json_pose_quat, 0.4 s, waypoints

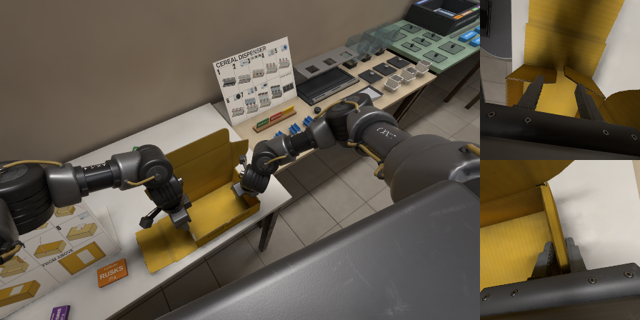R 492 -206 27, 37 2 -93, 13 -99 3, 23. L 442 35 87, 0 0 -100, 99 16 0, 53. Base. Camera 111 -28 803, 54 -23 -81, -40 -92 0
{"right": {"position": [0.492, -0.206, 0.027], "rotation": [0.004, 0.980, 0.066, 0.187], "gripper": 0.023}, "left": {"position": [0.442, 0.035, 0.087], "rotation": [0.001, 0.649, 0.760, -0.001], "gripper": 0.053}, "base": [0.000, 0.000, 0.000]}

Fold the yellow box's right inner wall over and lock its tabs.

{"right": {"position": [0.494, -0.208, 0.012], "rotation": [0.067, 0.973, 0.057, 0.213]}, "left": {"position": [0.443, 0.034, 0.083], "rotation": [-0.002, 0.652, 0.758, -0.001], "gripper": 0.054}}
